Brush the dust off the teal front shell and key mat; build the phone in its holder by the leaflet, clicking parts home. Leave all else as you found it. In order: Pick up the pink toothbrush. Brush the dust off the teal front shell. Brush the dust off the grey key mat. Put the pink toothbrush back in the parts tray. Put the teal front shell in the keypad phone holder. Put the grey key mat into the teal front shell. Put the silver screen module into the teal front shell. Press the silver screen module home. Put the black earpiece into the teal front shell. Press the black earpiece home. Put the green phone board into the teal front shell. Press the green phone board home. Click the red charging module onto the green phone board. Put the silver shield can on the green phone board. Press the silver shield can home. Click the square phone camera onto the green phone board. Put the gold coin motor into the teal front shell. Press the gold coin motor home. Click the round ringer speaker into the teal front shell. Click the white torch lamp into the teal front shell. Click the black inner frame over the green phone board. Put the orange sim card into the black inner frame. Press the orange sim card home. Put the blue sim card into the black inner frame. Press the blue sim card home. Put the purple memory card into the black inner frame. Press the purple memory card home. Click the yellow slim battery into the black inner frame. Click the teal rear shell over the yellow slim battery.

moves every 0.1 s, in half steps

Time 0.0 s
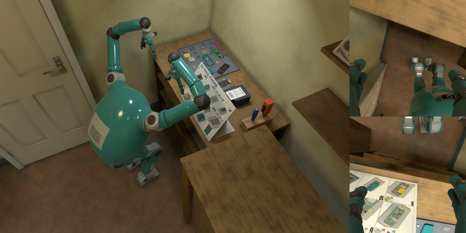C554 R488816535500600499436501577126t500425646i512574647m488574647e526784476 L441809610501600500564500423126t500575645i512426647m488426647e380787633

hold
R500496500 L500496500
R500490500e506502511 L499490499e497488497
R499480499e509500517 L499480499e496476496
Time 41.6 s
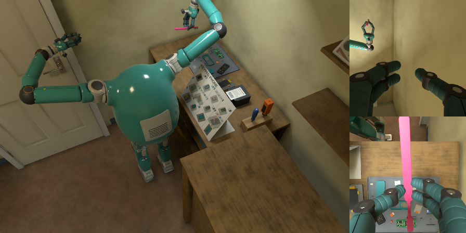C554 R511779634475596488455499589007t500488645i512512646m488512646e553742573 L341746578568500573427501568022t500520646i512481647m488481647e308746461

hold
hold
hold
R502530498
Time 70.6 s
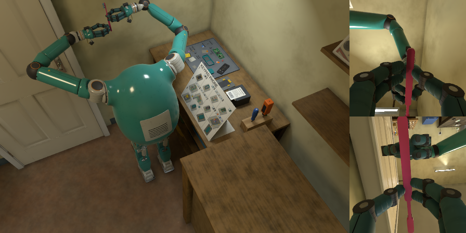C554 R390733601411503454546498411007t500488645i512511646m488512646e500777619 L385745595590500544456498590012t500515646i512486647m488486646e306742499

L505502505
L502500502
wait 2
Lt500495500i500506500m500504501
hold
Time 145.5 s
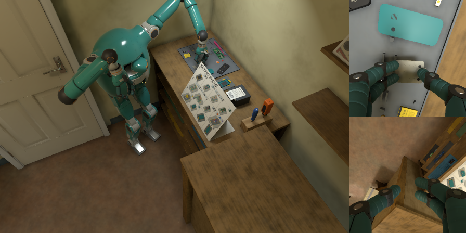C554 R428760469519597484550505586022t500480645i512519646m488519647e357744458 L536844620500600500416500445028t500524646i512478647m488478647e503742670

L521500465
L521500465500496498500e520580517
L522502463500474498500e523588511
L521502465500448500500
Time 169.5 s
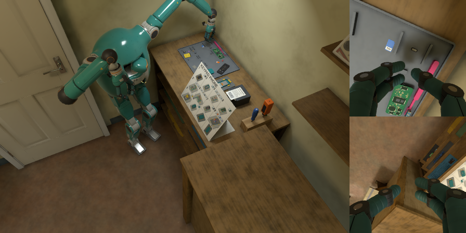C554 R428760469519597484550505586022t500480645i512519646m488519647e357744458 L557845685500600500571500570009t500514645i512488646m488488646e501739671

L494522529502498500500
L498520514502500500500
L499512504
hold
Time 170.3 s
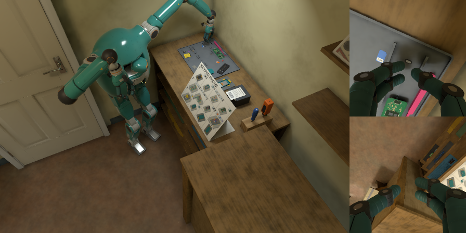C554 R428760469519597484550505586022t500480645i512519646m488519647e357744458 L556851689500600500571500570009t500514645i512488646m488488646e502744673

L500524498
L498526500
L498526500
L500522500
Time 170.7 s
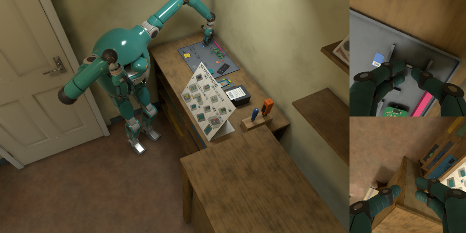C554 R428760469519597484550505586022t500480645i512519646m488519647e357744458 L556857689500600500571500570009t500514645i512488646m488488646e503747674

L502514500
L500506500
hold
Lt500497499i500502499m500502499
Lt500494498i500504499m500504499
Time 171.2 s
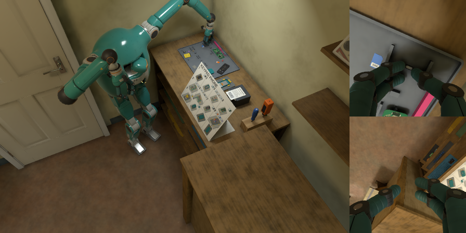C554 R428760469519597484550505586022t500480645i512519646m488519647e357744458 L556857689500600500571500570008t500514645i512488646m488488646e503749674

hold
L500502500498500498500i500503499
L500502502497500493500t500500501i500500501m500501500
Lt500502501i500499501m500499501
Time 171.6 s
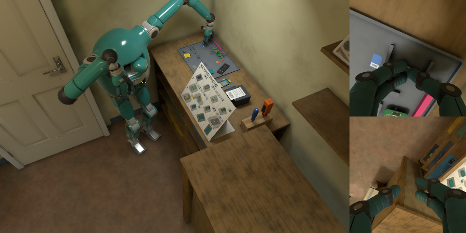C554 R428760469519597484550505586022t500480645i512519646m488519647e357744458 L556858689503600499571499570000t500508644i512491645m488491645e503748674

Lt500503501m500498501
Lt500503501i500498501
Lt500498500i500501500m500502500
Lt500495498i500503499m500504499
hold
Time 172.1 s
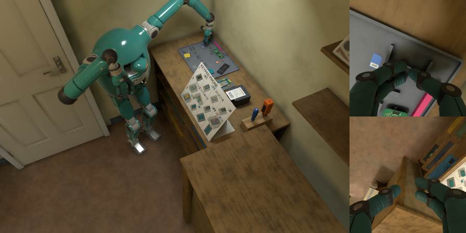C554 R428760469519597484550505586022t500480645i512519646m488519647e357744458 L556857689503600499571499570001t500509644i512491646m488491646e503748674

hold
L500500500i500503499
L500496500
L500488500
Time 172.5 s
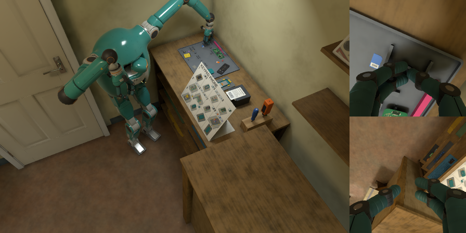C554 R428760469519597484550505586022t500480645i512519646m488519647e357744458 L556857689503600499571499570000t500507643i512492645m488494645e503747674

L500482500
L500478500
L500478500
L500482500
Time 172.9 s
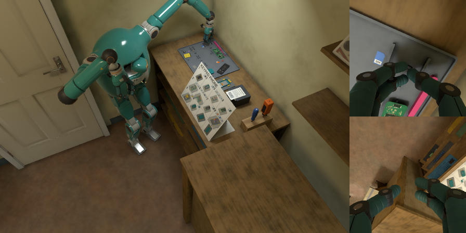C554 R428760469519597484550505586022t500480645i512519646m488519647e357744458 L556853689503600499571499570000t500507643i512492645m488494645e502744673

L500488500
L500494498
hold
hold
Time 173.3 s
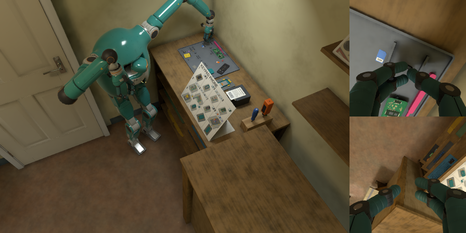C554 R428760469519597484550505586022t500480645i512519646m488519647e357744458 L556851689503600499571499570000t500507643i512492645m488494645e502743672

hold
L504478486
L509458465500504500500
L519460426500522500500
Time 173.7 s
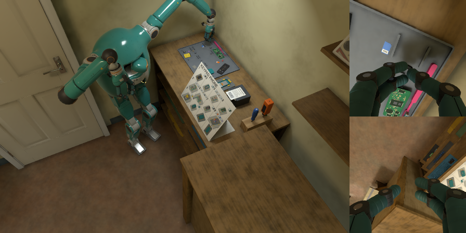C554 R428760469519597484550505586022t500480645i512519646m488519647e357744458 L558846683503600499573498568000t500507643i512492645m488494645e501739671

L525478393500542502500
L529492379502550502500
L532500377502550500500
L530504373500550500500e515552520
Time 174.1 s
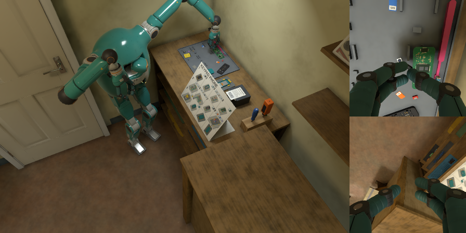C554 R428760469519597484550505586022t500480645i512519646m488519647e357744458 L564844657502600500593498536000t500507643i512492645m488494645e503740669

L528504373498552502500e520588533
L530502375500552502500e526622530
L532502377500550500500
L534502378500550498500t500499500i500502500
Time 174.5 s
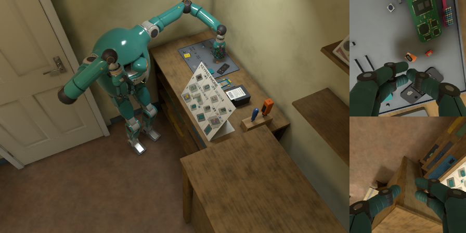C554 R428760469519597484550505586022t500480645i512519646m488519647e357744458 L570843630501600498600499499000t500506643i512493645m488494645e509764674

L532502373502552498500t500499500m500501500
L530502373502552500500t500499500i500501500
L523500398500542500500t500500503i500502502m500502502
L511500451
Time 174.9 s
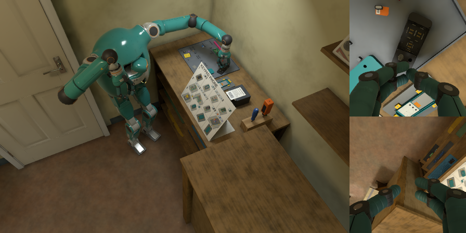C554 R428760469519597484550505586022t500480645i512519646m488519647e357744458 L576844606501600499594499466000t500506644i512494646m488495646e519783658

Lt500499502i500502501
L500500502t500498499i500502499m500503499
Lt500495498i500504498m500504498
hold
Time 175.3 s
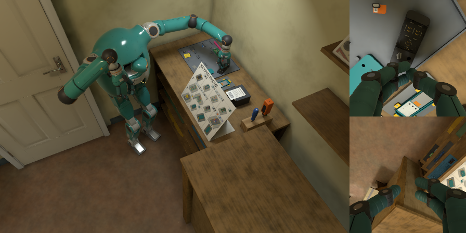C554 R428760469519597484550505586022t500480645i512519646m488519647e357744458 L576844607501600499594499466000t500505645i512496646m488496647e519783657

Lt500497499i500503499m500502499
Lt500498499
hold
Li500502499
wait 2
L499498496t500502500i500498500m500498500
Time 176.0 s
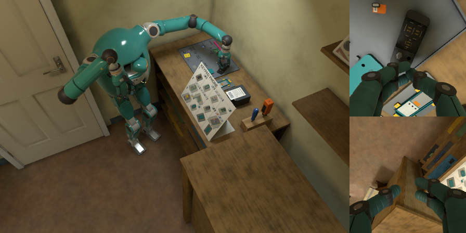C554 R428760469519597484550505586022t500480645i512519646m488519647e357744458 L576844607501600499594499466000t500505645i512496646m488496647e519783658

L497494493t500509500i500491500m500491500
L495492489t500513500i500487500m500487500
L496488487t500512500i500488500m500488500
L496488485
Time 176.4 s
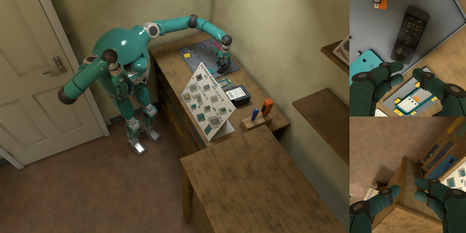C554 R428760469519597484550505586022t500480645i512519646m488519647e357744458 L575841604501600499594498466016t500518645i512484646m488484646e520783657

L496490485
L496494487
L497494492
hold
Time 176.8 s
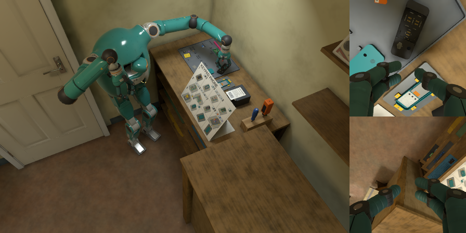C554 R428760469519597484550505586022t500480645i512519646m488519647e357744458 L574840602501600499594498466020t500519645i512482646m488482647e520783656

hold
hold
L500458500
L500414500
L500394500
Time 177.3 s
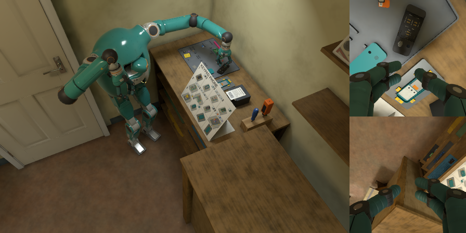C554 R428760469519597484550505586022t500480645i512519646m488519647e357744458 L574831602501600498594498466020t500519645i512482646m488482647e521779656

L500406500
L502442500
L502480500
hold
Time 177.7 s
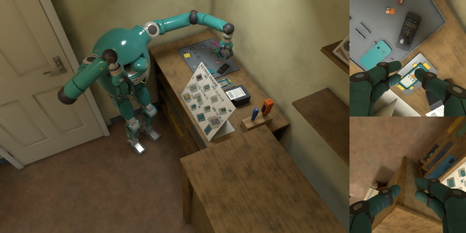C554 R428760469519597484550505586022t500480645i512519646m488519647e357744458 L574817602501600499594499466020t500519645i512482646m488482647e521774655

hold
L497516518500494500500t500497500i500503500m500504500
L494534540502488500500t500496500i500504500m500505500
L491550563502476502500
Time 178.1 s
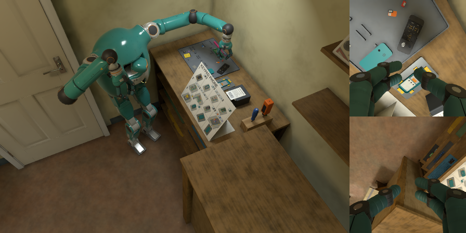C554 R428760469519597484550505586022t500480645i512519646m488519647e357744458 L573821606501600499595499470016t500517645i512484646m488484647e520773658

L489562575500464502500t500496500i500504500m500503500
L488568581500458500500t500495499i500504499m500504499
L488566581500458500500t500498500i500502500m500501500
L489568579502460500500t500495498i500504498m500505498
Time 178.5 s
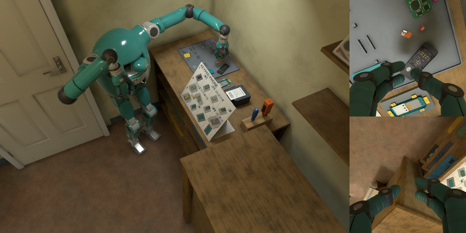C554 R428760469519597484550505586022t500480645i512519646m488519647e357744458 L571835623500600500600500499007t500513645i512488646m488488646e513769669

L492570572502462500500t500501500i500499500m500499500
L495560550500474500500t500496499i500503499m500503499
L496542526500490500500t500493497i500505498m500505498
L497522510t500491497i500506498m500507498
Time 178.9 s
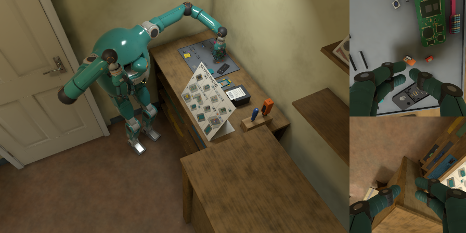C554 R428760469519597484550505586022t500480645i512519646m488519647e357744458 L570848634500600500598500519001t500509644i512490645m488491645e510769673

Lt500504502i500498502m500497502
Lm500495502
hold
L500500498
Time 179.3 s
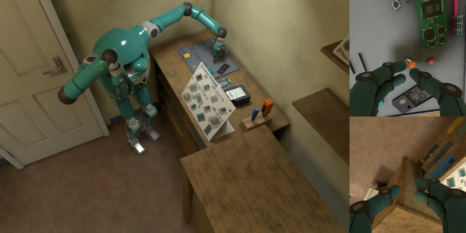C554 R428760469519597484550505586022t500480645i512519646m488519647e357744458 L570849634500600500598500518006t500512645i512489647m488489646e510769673

L501504494500504500500i500499500
L502510488500508500500
L500516484500512500500
L501522482500514500500
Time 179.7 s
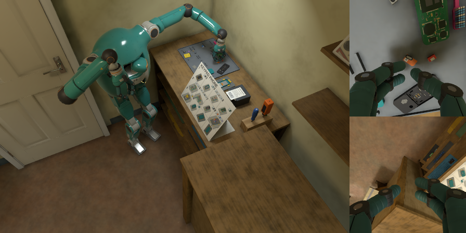C554 R428760469519597484550505586022t500480645i512519646m488519647e357744458 L570851632500600500599500513007t500513645i512488647m488488646e511772672

L500526486500510500500
L499526490500504500500
L501522496
L500514498
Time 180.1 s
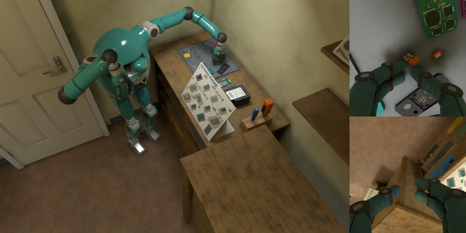C554 R428760469519597484550505586022t500480645i512519646m488519647e357744458 L570856630500600500600500508007t500513645i512488647m488488646e512777671

L500506500
hold
hold
L500500500
L500492500m500499501
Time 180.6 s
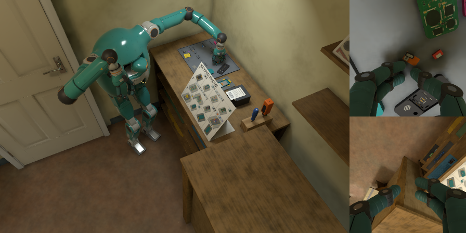C554 R428760469519597484550505586022t500480645i512519646m488519647e357744458 L570856630500600500600500508007t500513645i512488647m488488646e512777671

L500484502498502500500
L499482506
L498492514498500498500
L499502520m500501499
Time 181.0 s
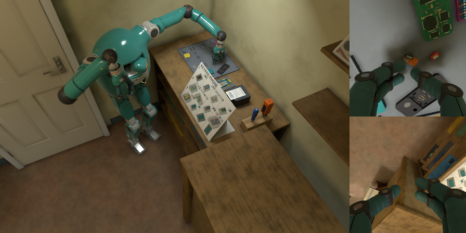C554 R428760469519597484550505586022t500480645i512519646m488519647e357744458 L570854632501600499600499508008t500513645i512488647m488487647e511773672

L499508522498500500500
L497512520
L498510512498500500500
L499508504
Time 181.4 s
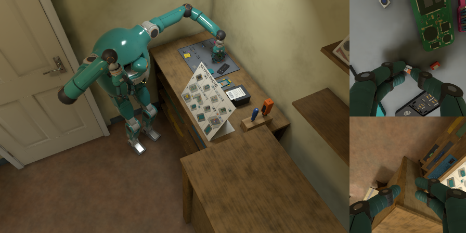C554 R428760469519597484550505586022t500480645i512519646m488519647e357744458 L570856635501600498600499508007t500513645i512488647m488489646e509772674

hold
hold
L500502500t500496500i500504500m500503500
Lt500495500i500505500m500504500
hold
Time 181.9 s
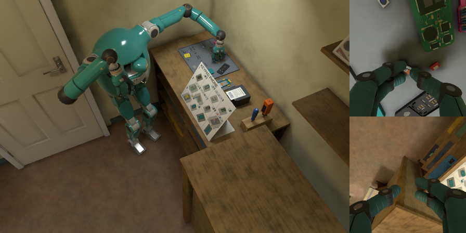C554 R428760469519597484550505586022t500480645i512519646m488519647e357744458 L570856635502600498600499508003t500511646i512491647m488490646e509772674

Lt500495500i500505500m500504500
Lt500496500m500504500
Lt500498499i500502499m500501500
Lt500495498i500505498m500503499
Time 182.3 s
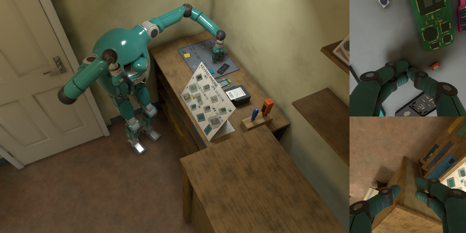C554 R428760469519597484550505586022t500480645i512519646m488519647e357744458 L570856635501600498600499508000t500507646i512493647m488494646e509772674

Lt500494497i500506497m500503498
hold
hold
hold
L500498500
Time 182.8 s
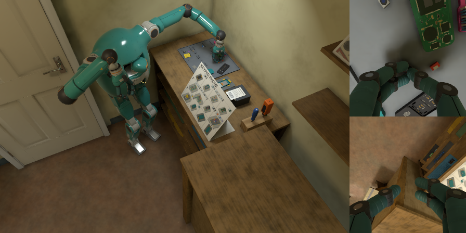C554 R428760469519597484550505586022t500480645i512519646m488519647e357744458 L570856635501600498600499508000t500507645i512493647m488496645e509772674

L500494500
L500486500
L500480500
L500480498
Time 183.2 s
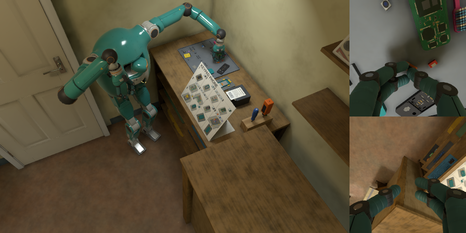C554 R428760469519597484550505586022t500480645i512519646m488519647e357744458 L570853635501600498600499508000t500507645i512493647m488496645e509770674

R500500500 L500482498
L500484498
L500490500
hold
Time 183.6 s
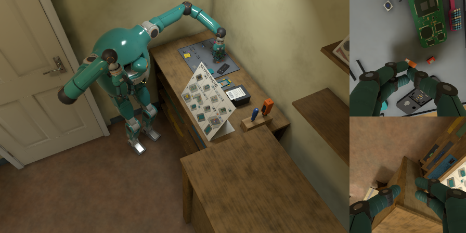C554 R428760469519597484550505586022t500480645i512519646m488519647e357744458 L570850635501600498600499508000t500507645i512493647m488496645e509768674

hold
hold
L505484480500506500500
L510472455500514500500
L519476422500528500500
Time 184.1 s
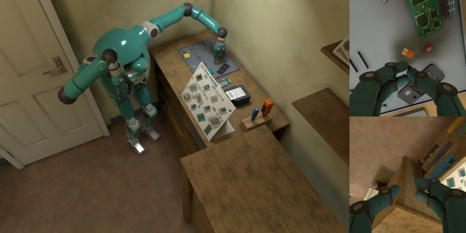C554 R428760469519597484550505586022t500480645i512519646m488519647e357744458 L571846628501600498600499500000t500507645i512493647m488496645e510770673

L525488396502542500500
L527496383502550500500
L527500381500550498500
L527502381500550498500
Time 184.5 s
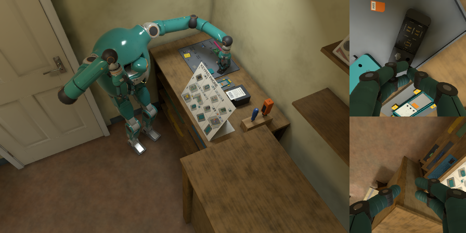C554 R428760469519597483550505586022t500480645i512519646m488519647e357744458 L577845603501600498593499464000t500507645i512493647m488496645e520783657

L527502385502550498500
L523508398502544500500
L518516418500532500500
L512524447500518498500
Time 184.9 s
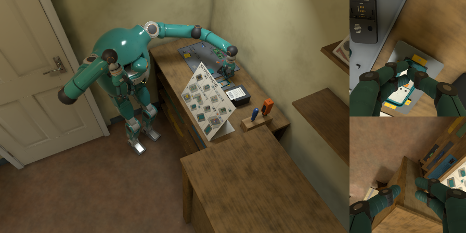C554 R428760469519597484550505586022t500480645i512519646m488519647e357744458 L581848583500600499579499439000t500507645i512493647m488496645e526789635

L508526475
L503516492
L500506498
hold
hold
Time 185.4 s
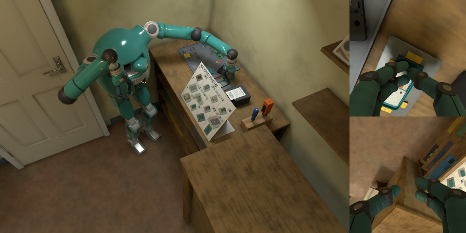C554 R428760469519597484550505586022t500480645i512519646m488519647e357744458 L582851581501600499578499438000t500507645i512493647m488496645e526791631

L500502498
L501506496
L501508496
L501510496
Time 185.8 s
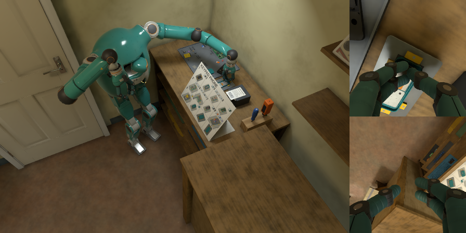C554 R428760469519597484550505586022t500480645i512519646m488519647e357744458 L582852580501600499579499438000t500507645i512493647m488496645e526792631

L500508498500502502500
L500506498
L500504498500500500500
L500504500
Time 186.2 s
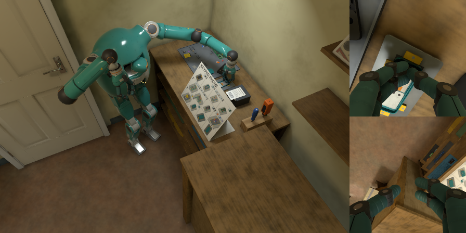C554 R428760469519597484550505586022t500480645i512519646m488519647e357744458 L582853580500600499578499438000t500507645i512493647m488496645e526792630

hold
hold
Lt500497498i500503498m500499500
Lt500502499i500499499m500495501
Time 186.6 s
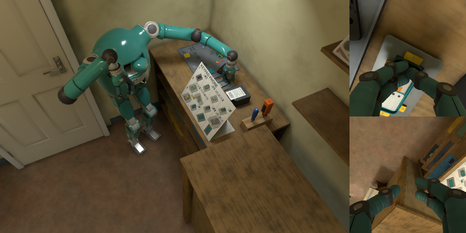C554 R428760469519597484550505586022t500480645i512519646m488519647e357744458 L582854580500600499578499438000t500507645i512493647m488496645e526792630

Lt500506500i500496500m500492502
Lt500507501i500495500
Lt500505501
Li500498500
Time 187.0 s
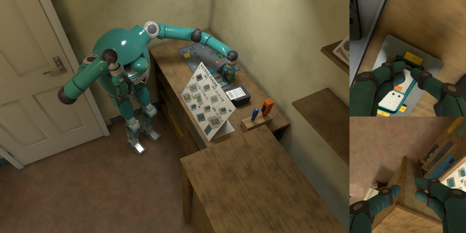C554 R428760469519597484550505586022t500480645i512519646m488519647e357744458 L582854580500600499578499438008t500513645i512488646m488489647e526792630

L500490500
L499482496
L492480485
L483484475
